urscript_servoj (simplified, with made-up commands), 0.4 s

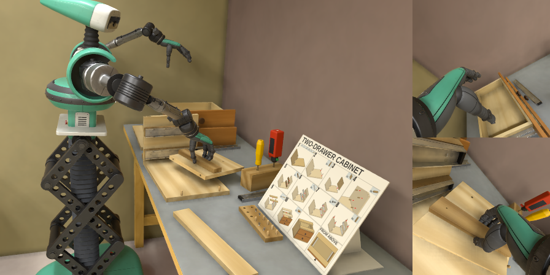R joints 100 75 -124 124 45 -36 51, 431 -225 84, 1 2 -100, 93 37 2, 33, tips 14 23 124, 21 71 126, 4 72 126, -12 72 122, -28 64 109. L joints 86 90 -55 125 82 -65 41, 455 299 413, 25 -18 -95, -97 0 -26, 96, tips 15 12 123, 21 -106 124, 4 -106 125, -13 -107 122, -28 -104 102. Torso joints 319. Base. Camera -8 -1664 646, 29 91 -30, 96 -29 5
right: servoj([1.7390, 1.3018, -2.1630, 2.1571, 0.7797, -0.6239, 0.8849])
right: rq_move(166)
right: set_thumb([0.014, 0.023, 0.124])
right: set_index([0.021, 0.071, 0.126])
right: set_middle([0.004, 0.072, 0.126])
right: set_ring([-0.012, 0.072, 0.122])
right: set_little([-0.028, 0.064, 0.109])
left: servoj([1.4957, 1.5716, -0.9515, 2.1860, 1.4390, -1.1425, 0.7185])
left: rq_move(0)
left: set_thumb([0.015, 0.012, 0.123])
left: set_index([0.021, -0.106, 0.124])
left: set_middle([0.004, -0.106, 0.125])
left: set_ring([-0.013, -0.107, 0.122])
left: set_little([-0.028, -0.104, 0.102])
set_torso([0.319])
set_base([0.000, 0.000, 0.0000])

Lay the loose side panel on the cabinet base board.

right: servoj([1.7405, 1.3067, -2.1598, 2.1630, 0.7768, -0.6231, 0.8874])
right: rq_move(206)
right: set_thumb([0.017, 0.065, 0.106])
right: set_index([0.020, 0.044, 0.116])
right: set_middle([0.004, 0.057, 0.120])
right: set_ring([-0.012, 0.065, 0.120])
right: set_little([-0.028, 0.066, 0.109])
left: servoj([1.4943, 1.5762, -0.9530, 2.1846, 1.4423, -1.1374, 0.7143])
set_base([-0.053, -0.025, 0.0000])
